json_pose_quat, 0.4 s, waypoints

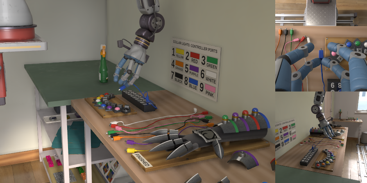R 538 24 146, -48 -3 -88, -4 100 -1, 26, tips 18 -21 147, 18 21 146, -18 8 144, -18 -8 145. Base. Camera 81 -1144 451, 39 88 -26, 92 -40 1
{"arm": {"position": [0.538, 0.024, 0.146], "rotation": [0.249, 0.018, -0.968, 0.009], "gripper": 0.026, "thumb": [0.018, -0.021, 0.147], "index": [0.018, 0.021, 0.146], "middle": [-0.018, 0.008, 0.144], "ring": [-0.018, -0.008, 0.145]}, "base": [0.000, 0.000, 0.000]}

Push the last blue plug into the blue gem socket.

{"arm": {"position": [0.552, 0.042, 0.186], "rotation": [0.100, 0.022, -0.995, 0.003], "middle": [-0.018, -0.005, 0.138], "ring": [-0.018, 0.002, 0.140]}}
